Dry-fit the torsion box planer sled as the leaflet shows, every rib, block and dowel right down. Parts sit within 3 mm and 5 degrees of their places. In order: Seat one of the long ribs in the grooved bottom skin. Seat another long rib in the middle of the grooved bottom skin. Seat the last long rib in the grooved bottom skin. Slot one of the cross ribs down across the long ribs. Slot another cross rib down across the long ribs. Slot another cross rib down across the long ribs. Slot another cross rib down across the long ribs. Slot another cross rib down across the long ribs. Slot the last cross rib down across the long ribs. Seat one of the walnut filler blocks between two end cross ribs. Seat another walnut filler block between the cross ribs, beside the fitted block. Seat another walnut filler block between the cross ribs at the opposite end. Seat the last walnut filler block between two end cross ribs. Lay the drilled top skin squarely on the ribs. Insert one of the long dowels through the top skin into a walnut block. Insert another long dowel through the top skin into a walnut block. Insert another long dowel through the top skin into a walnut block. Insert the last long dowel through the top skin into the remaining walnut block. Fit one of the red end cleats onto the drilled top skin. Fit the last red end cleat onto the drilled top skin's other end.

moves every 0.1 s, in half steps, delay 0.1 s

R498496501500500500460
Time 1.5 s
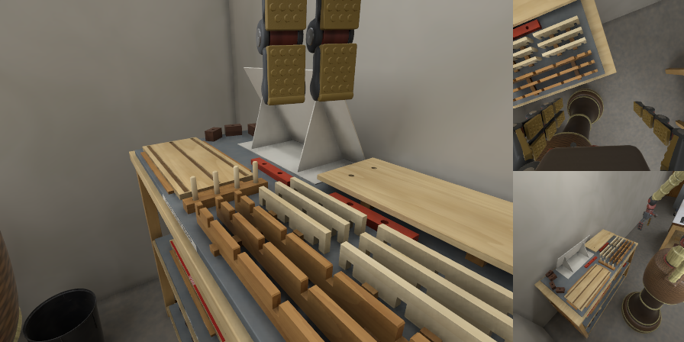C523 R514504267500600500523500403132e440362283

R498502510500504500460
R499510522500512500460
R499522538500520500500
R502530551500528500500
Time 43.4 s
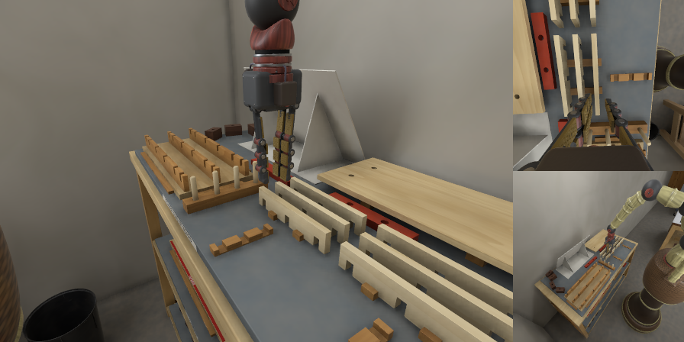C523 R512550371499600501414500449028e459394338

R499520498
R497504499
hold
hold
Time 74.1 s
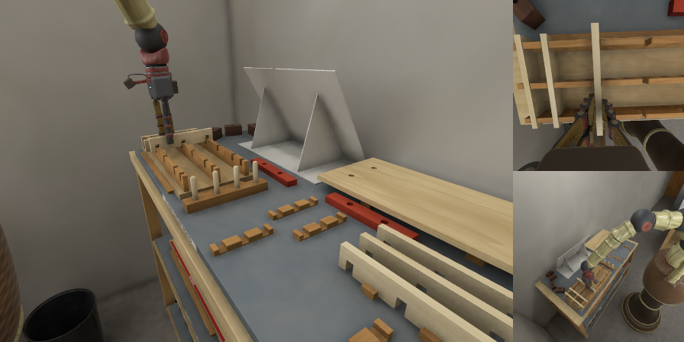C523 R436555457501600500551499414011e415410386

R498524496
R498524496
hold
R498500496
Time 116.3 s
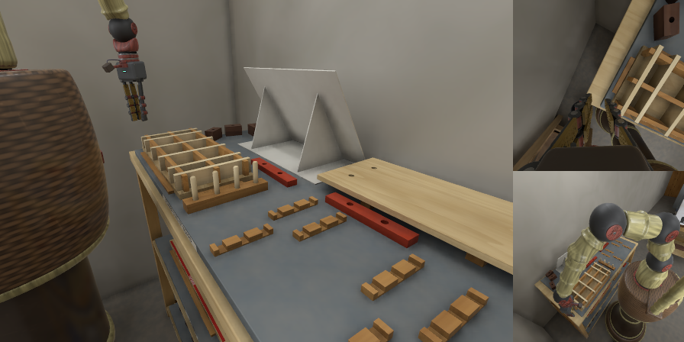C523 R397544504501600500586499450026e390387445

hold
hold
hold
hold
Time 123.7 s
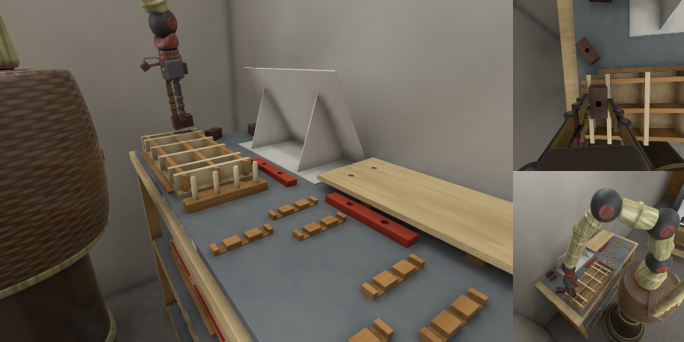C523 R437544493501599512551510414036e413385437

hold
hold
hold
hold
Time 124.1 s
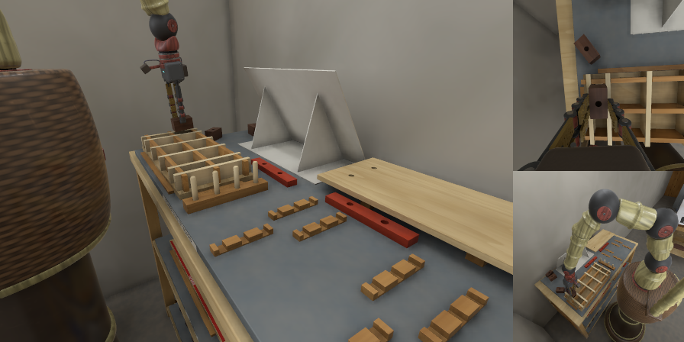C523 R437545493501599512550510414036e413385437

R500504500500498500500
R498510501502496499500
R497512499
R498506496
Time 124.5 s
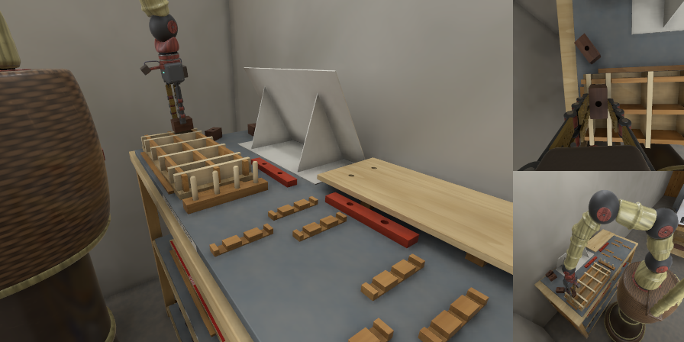C523 R437546493501599512552510415036e413386438

R499502494
R499498494
R499498494
R498498496498500501500
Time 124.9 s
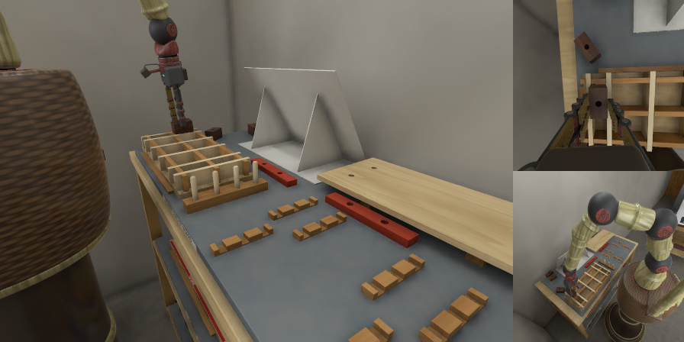C523 R437547493501599513552510415036e413387438

R498502501492500501500
R500508504486500502500
R501514506483500501500
R501516506485500500500
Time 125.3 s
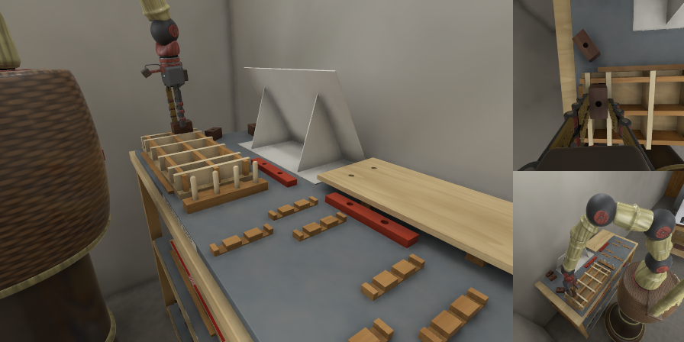C523 R436549493500600507552506415036e414389441

R501516502
R499514498
R498514496
R498512496
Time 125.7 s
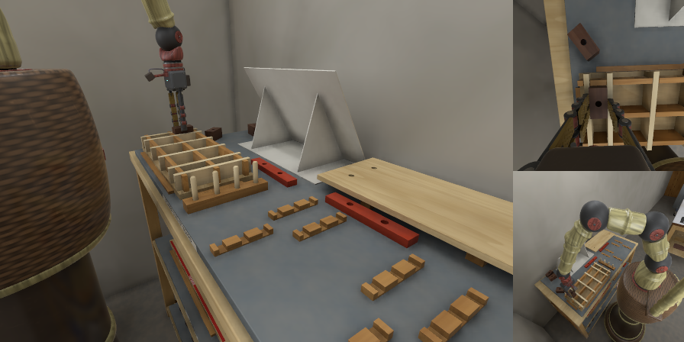C523 R437553495500600500552500414036e414393446

R501506497
hold
hold
R499498498500500500510
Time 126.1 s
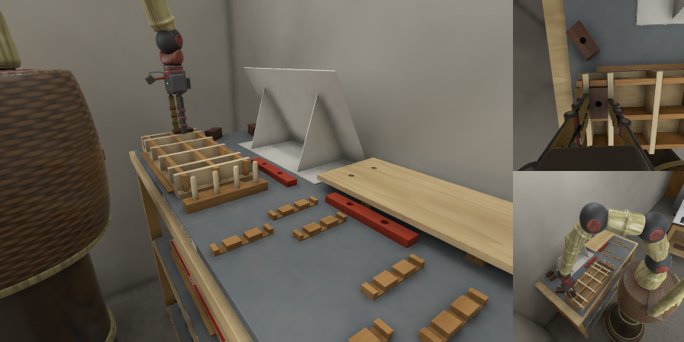C523 R437555494500600500552500414036e415394447

hold
hold
hold
hold
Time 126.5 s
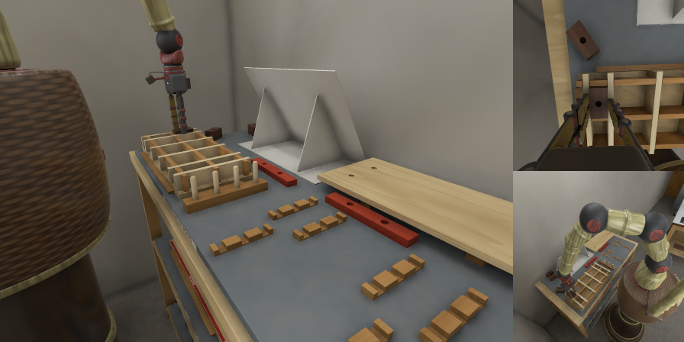C523 R437555494500600500552500414038e415395447

hold
hold
hold
R500478496
R506462499
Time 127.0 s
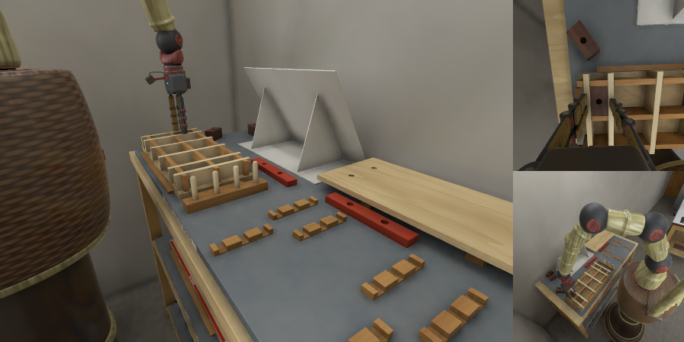C523 R437555495500600500552500414046e414395447

R531458517502502499500
R557472532500504500539
R578486545500506500500
R589494551500506500500
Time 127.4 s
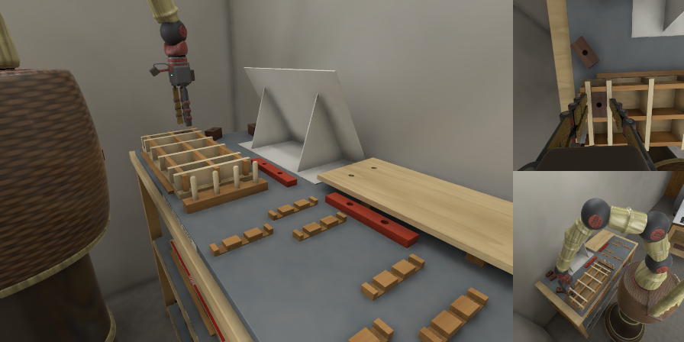C523 R442548498500600500551500414046e416392445

R589498551500506500500
R589496549500506500500
R587494550502506499500
R587494550502506499500
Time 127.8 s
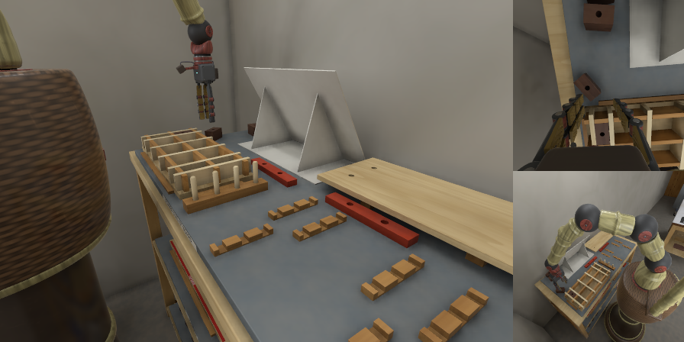C523 R461548509499600499547500412066e426400449

R589496549501506497500
R590498548501506497500
R592496547502506499500
R591496544502506499500
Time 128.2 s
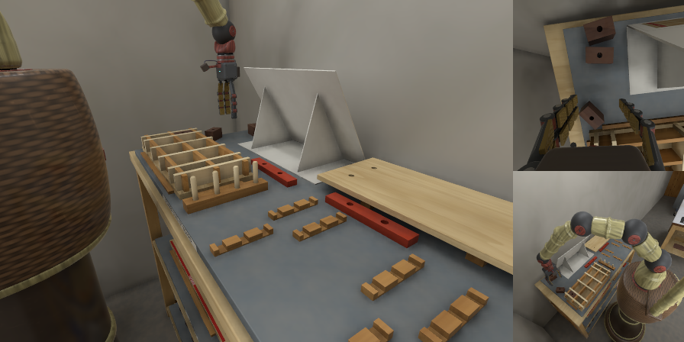C523 R480548520500600499543499410085e435411453

R587500535502506499500
R577506521501506497500
R550516509
R520522502
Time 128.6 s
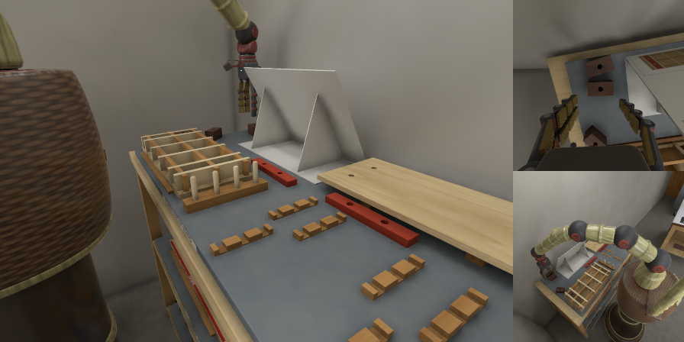C523 R499549528499600499539499408085e444425456

R501516497
hold
R497496497502500499500
R498496496
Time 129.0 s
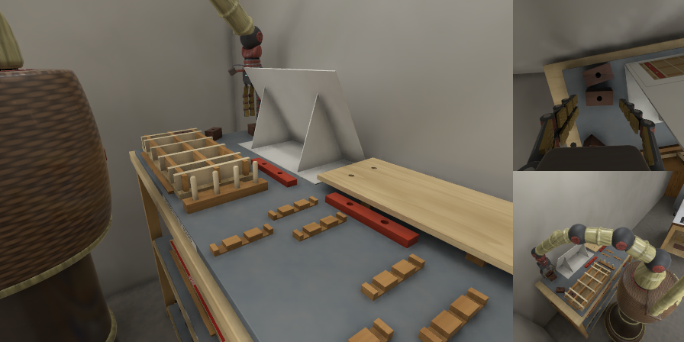C523 R501552529500600499538499408085e445429457

R500500496
R500514496
R498532496
R498538494
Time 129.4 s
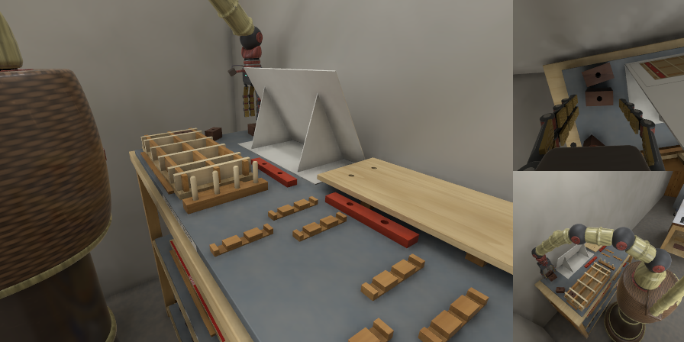C523 R501554529500600500538500408085e445430457

R499532494502500499500
R500516496
hold
hold
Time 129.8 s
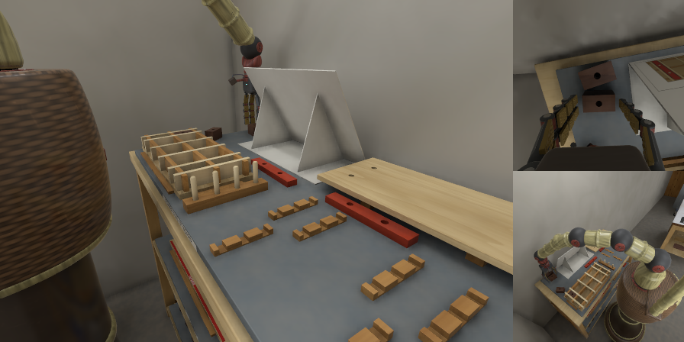C523 R501561528500600500538500408085e446435457

R498496496500500500460
R498498496500500500460
R500496496500500500460
hold
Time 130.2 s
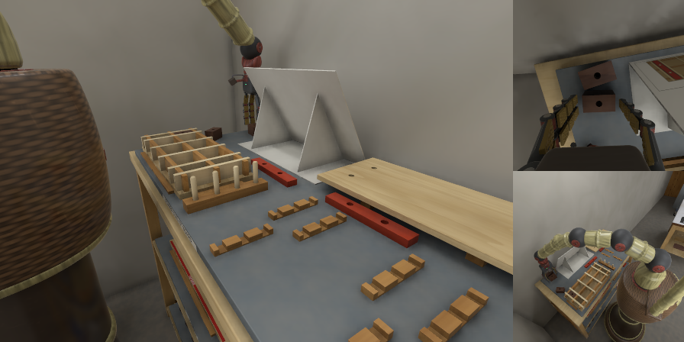C523 R501561528500600500538500408085e446435457

hold
R498496496500500500460
R498496496500500500460
R499496498502500499460
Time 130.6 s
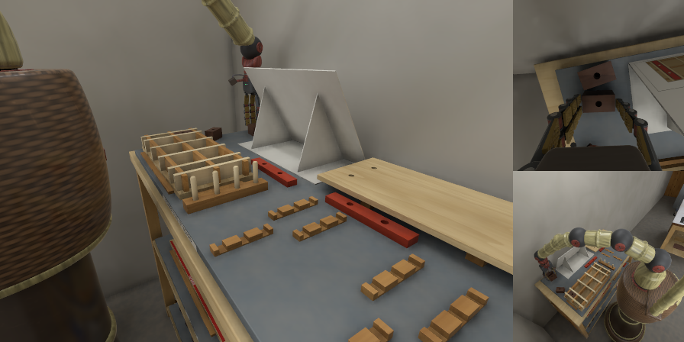C523 R501561528500600500538500408067e446435457

R499496498502500499490
R499496498500500500490
R498496496500500500490
hold
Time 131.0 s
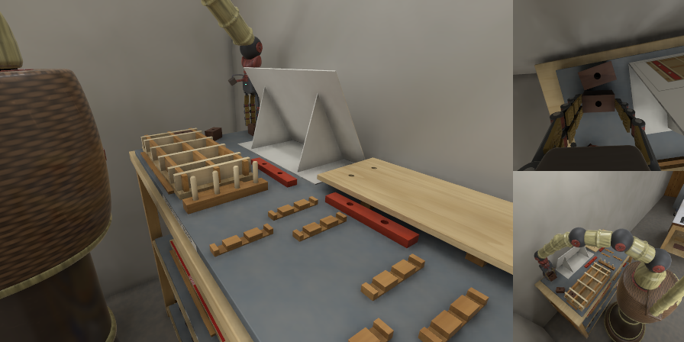C523 R501561528500600500538500408066e446435457

hold
hold
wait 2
R500478496
R498456496
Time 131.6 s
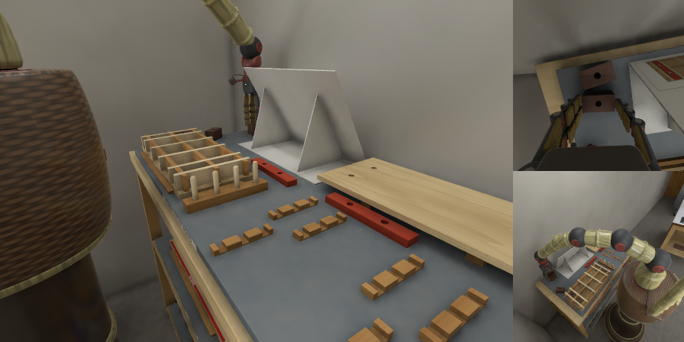C523 R501561528501600500538500408066e446434457

R496428500501502502500
R485414500499506503500
R462420508501516502500
R437440510499528503500
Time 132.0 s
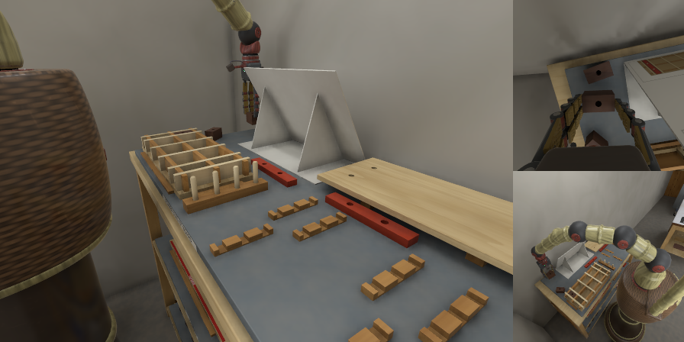C523 R499547529500600501535501406066e444425456

R421468499500534504500
R420484486502536504500
R420496467502538504500
R424496454502540504500
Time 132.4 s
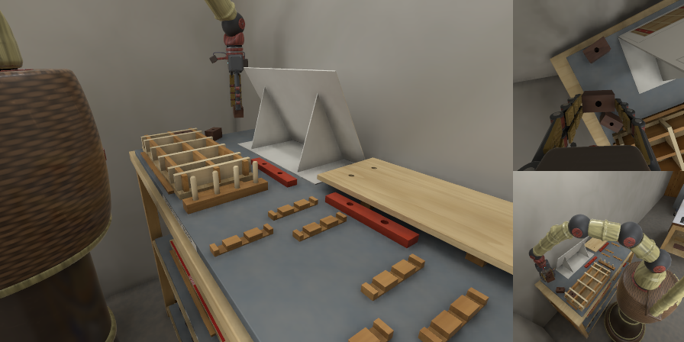C523 R483541528499600502511502401066e436413455

R425494447502538506500
R425494443502538506500
R425496443502538504500
R425498441502538504500
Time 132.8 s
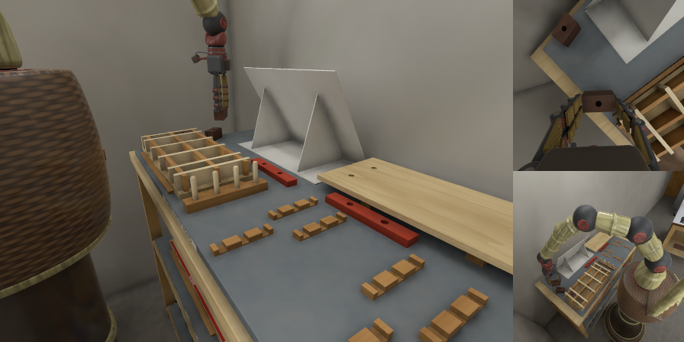C523 R467541518497600505482504402066e429401450

R425496443502538504500
R426496440502538504500
R426496440502538504500
R426496440502538504500
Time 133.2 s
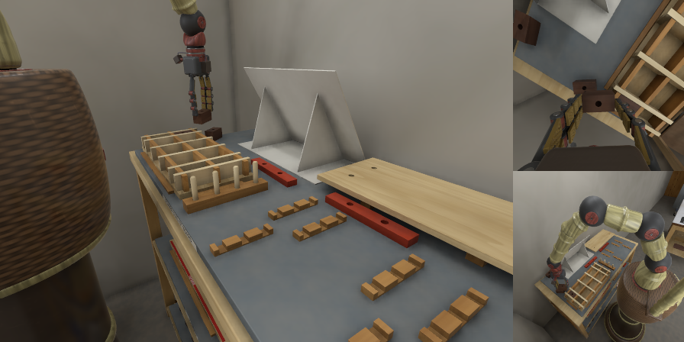C523 R451541506497600507455505411066e421391444

R427496442502538504500
R425496443503538503500
R426496440503538503500
R427496442503538501500
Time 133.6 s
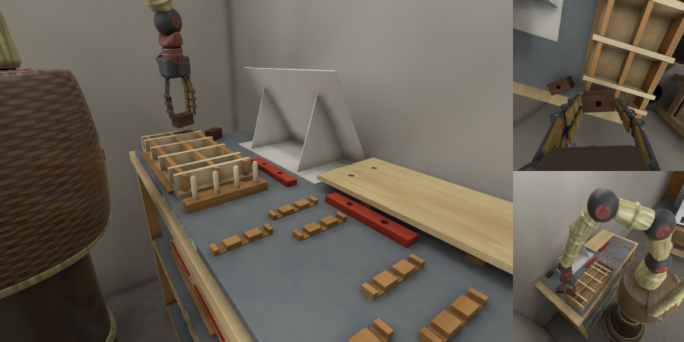C523 R436541495498599511432507427066e414384438

R430498443503536501500
R437498451503532501500
R456508463501522502500
R475518478501512502500
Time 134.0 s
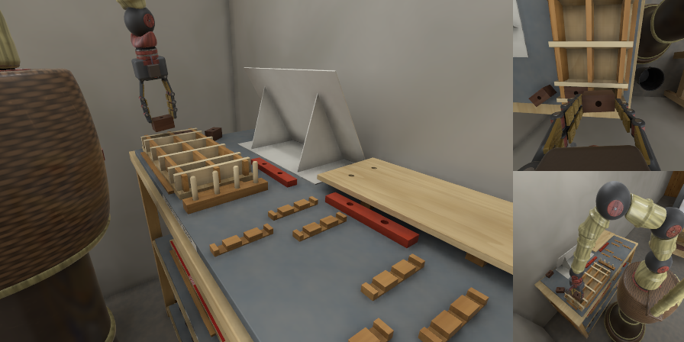C523 R422542484501599513416508446066e405379434

R492514491501506502500
R499502498501502502500
hold
hold
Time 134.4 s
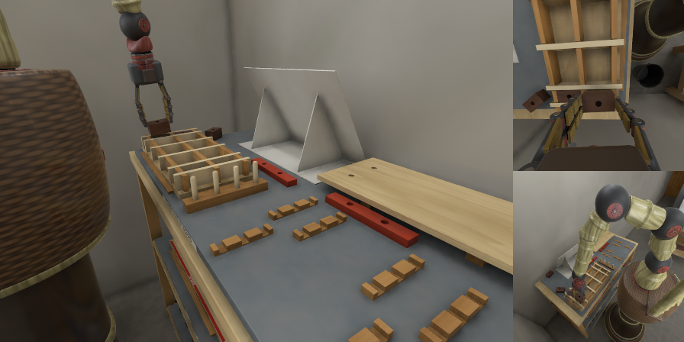C523 R420545483501599513414507450066e404380435

hold
hold
R500504500
R500510504497500499500
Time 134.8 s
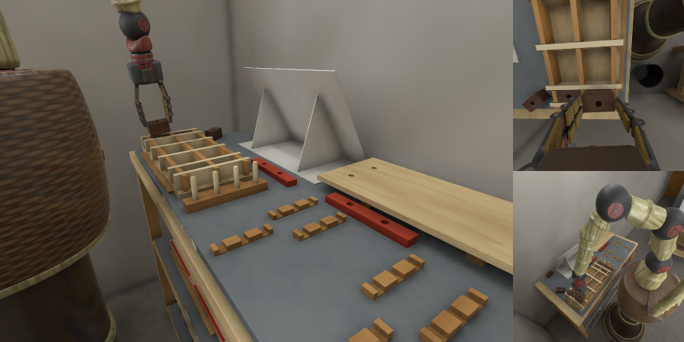C523 R420544483501599513414507449066e404380435

R499512503
R500508500
R500502496
R499496494
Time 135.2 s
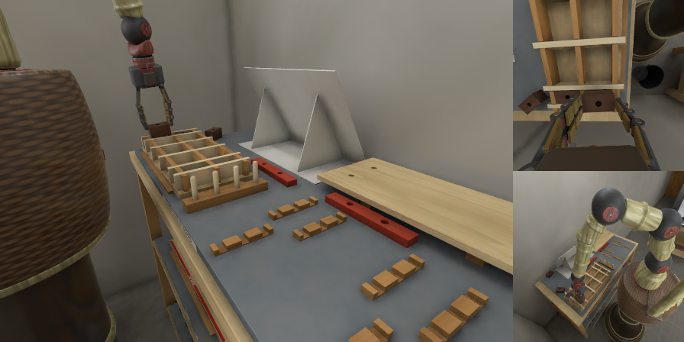C523 R420547484501599511414507449066e405382438

R499496492
hold
R498504501492500501500
R500510504484500503500
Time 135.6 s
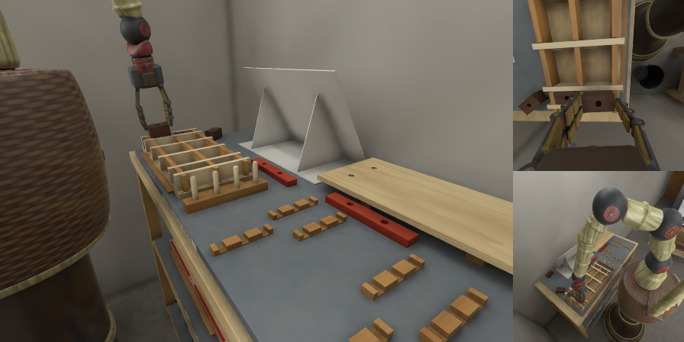C523 R419547483501599511414507450066e405382437

R499516507483500501500
R501518506487500499500
R501516502493500499500
R499514498
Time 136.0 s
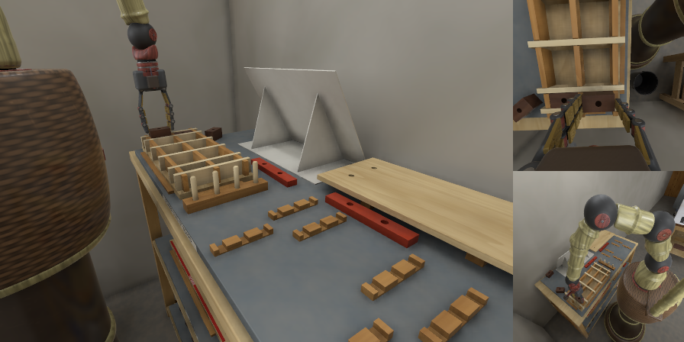C523 R420552485501600499414500449066e405386444

R498514496
R500514496
R501508497
R499502498
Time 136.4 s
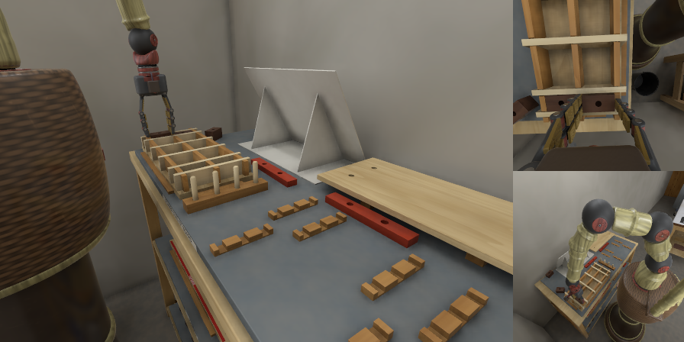C523 R420555485501600499414500449066e406389447

hold
hold
R499496498500500500500
hold
hold
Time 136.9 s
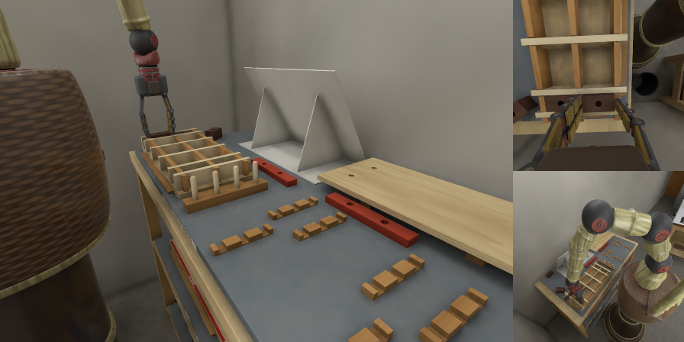C523 R420555485501600499414500449066e406389447

hold
R500496496500500500510
hold
hold
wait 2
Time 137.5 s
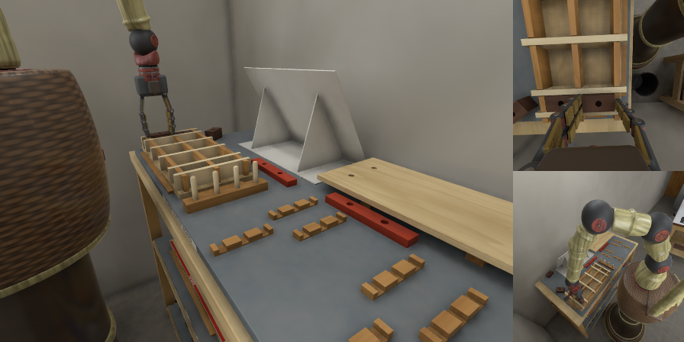C523 R420555485501600499414500449066e406389447

hold
hold
hold
hold
hold
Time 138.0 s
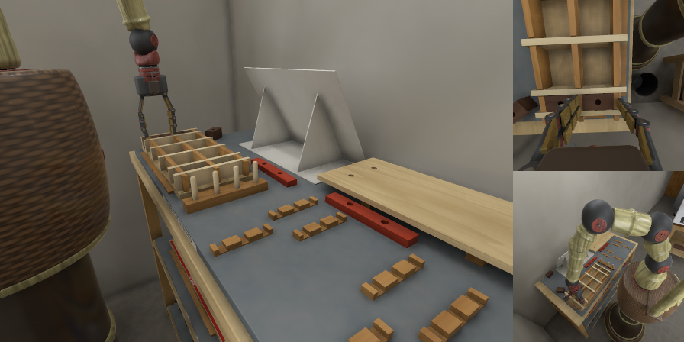C523 R420555485501600499414500449076e406389447

R501498497
hold
hold
R500496496
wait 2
R499480498
R500460500
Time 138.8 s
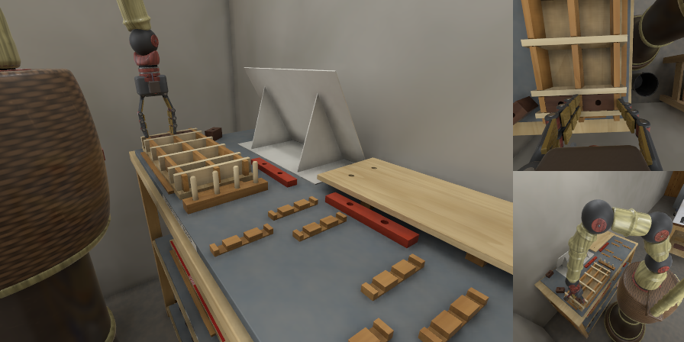C523 R420555485501600499414500449076e406389447

R520458511500490500500
R547474523499476498503
R568488536497466499500
R575494542497462497500
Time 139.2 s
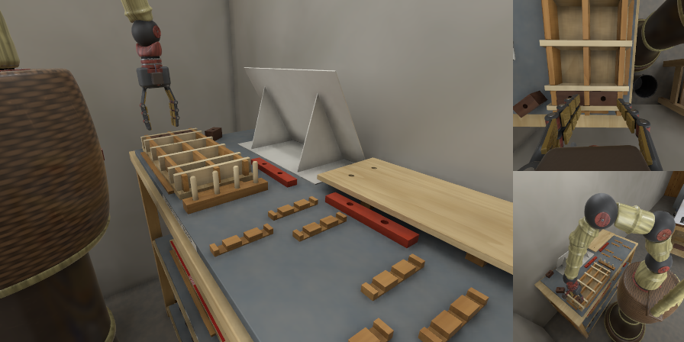C523 R424549487501600499418500442076e407386444

R575498542497460497500
R572496541498460496500
R571494539498460496500
R573494538499462494500
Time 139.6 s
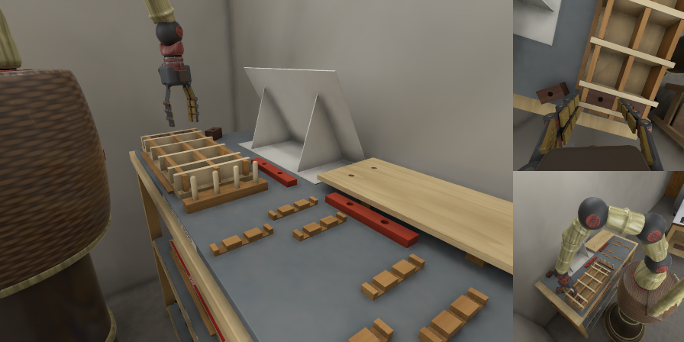C523 R440549497503600497438499422079e415390447

R573496538499462494500
R574496540500460496500
R572496541500460496500
R572496541500462496500
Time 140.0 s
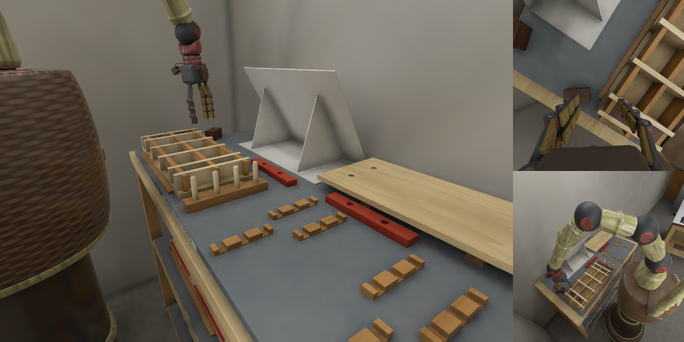C523 R456548505506600497463500407079e421396450

R574496540499462494500
R574496540499462494500
R574496540502462495500
R574496540502462495500
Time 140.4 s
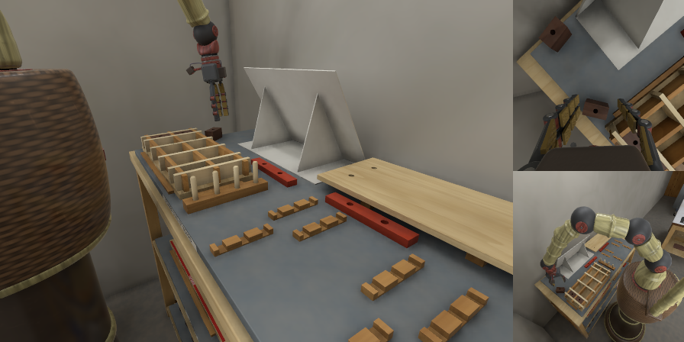C523 R471548514510600498490499400079e428402453

R574496540502460495500
R572496541502460495500
R572494541502462495500
R573494538502462495500
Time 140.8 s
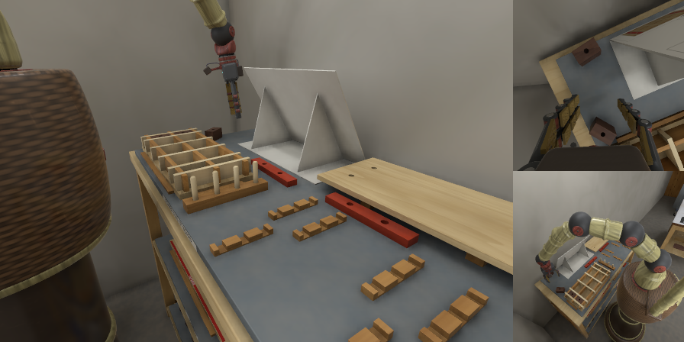C523 R487548524512599502519500402079e434410455

R575496537504462494500
R573496534505462496500
R572496521503462497500
R570496507503464497500
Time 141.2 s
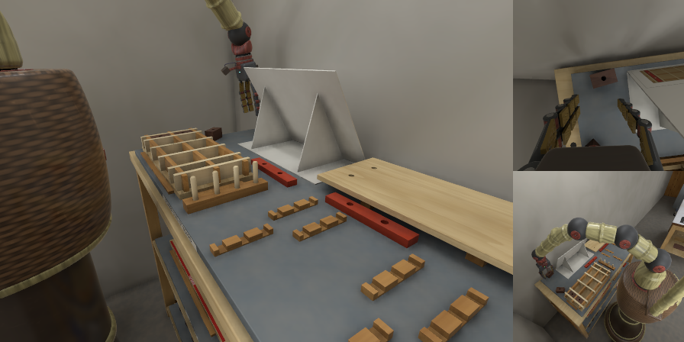C523 R502548532513599507546500411079e442419457

R553508497505474496500
R528522494503486497500
R507520495
R499508498
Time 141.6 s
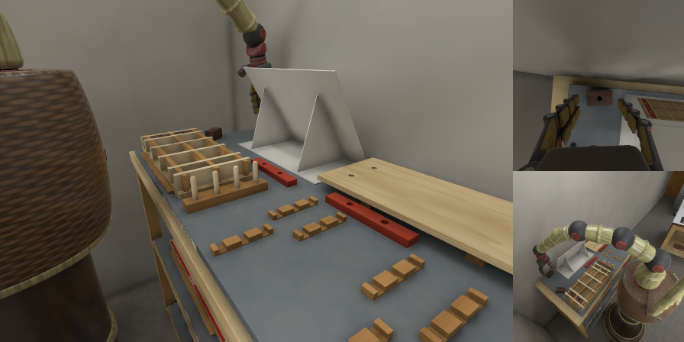C523 R514551533513599511562500422079e447426455

hold
hold
hold
hold
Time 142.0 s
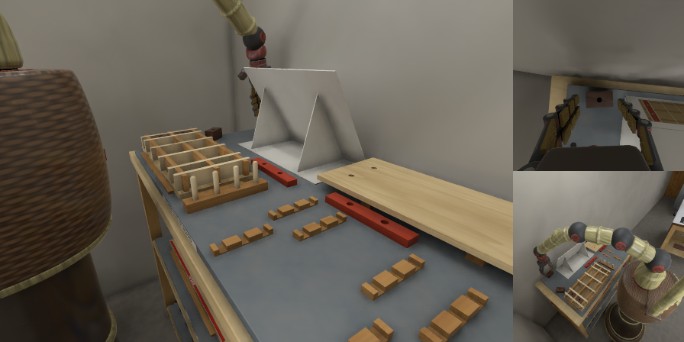C523 R514552533514598511563500422079e447427456

R500514496
R500532496
R499542494
R500534496502500499500
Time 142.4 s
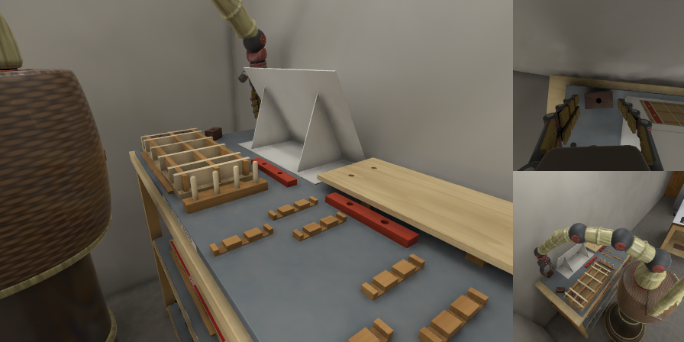C523 R514556533514598511562500422079e448430456

R500516496
R498502494
hold
R498496496500498500460
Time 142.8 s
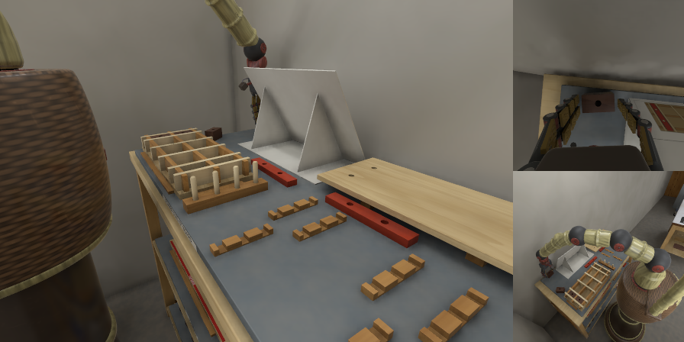C523 R514561533514598511562500422079e448433456

R498498496500498500460
R499498498500500500460
hold
hold
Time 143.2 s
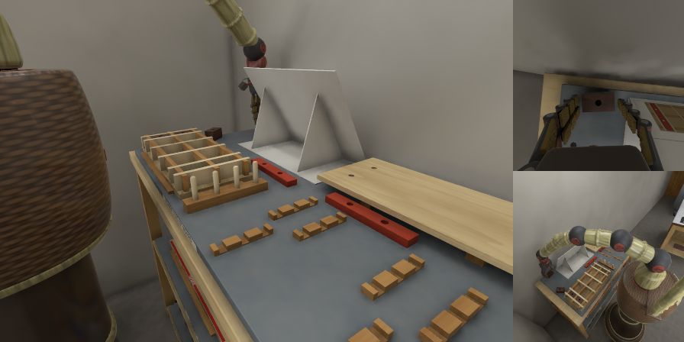C523 R514561533514598511563500422079e448434456

R500494496500500500460
R500494496500500500460
R498496496502500499490
R498496496502500499490
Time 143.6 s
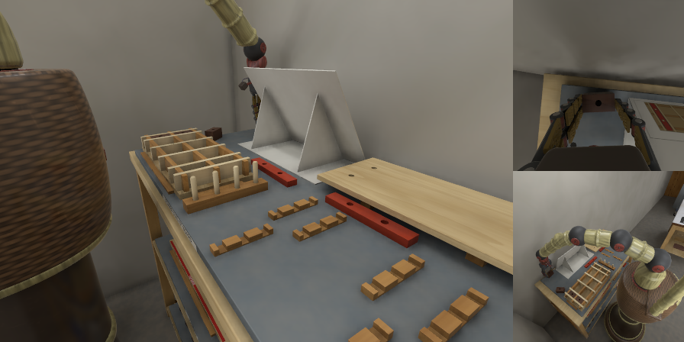C523 R514561533514598511563500422067e448434457

R498494496500500500490
hold
hold
hold
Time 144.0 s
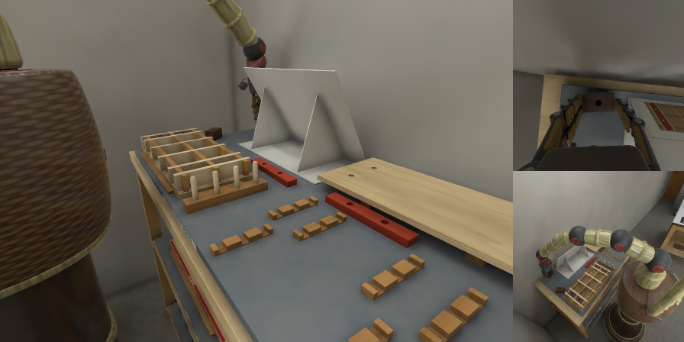C523 R514561533514598511563500422066e448434457

hold
hold
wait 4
R498476496
R498456494
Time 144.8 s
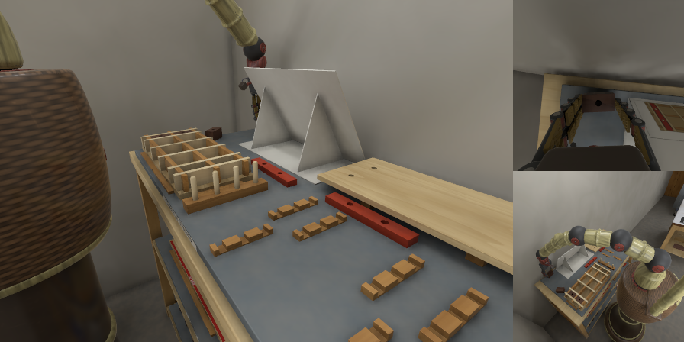C523 R514561533514598511563500422066e448434456

R494428496
R483416490500496500500
R455420487500486500500
R425440478500478500500
